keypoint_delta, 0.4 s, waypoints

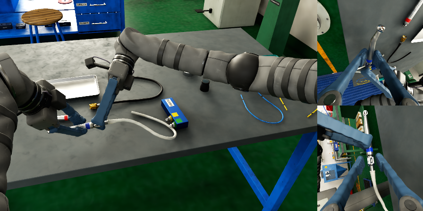R -135 488 525, -28 50 -82, -12 83 55, 29. L -184 487 505, 35 84 42, -26 -34 90, 14. Camera 588, 3 63 78, 100 -4 0

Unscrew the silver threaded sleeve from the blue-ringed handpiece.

R500501501496522514504474482 L500500500503504487496495512
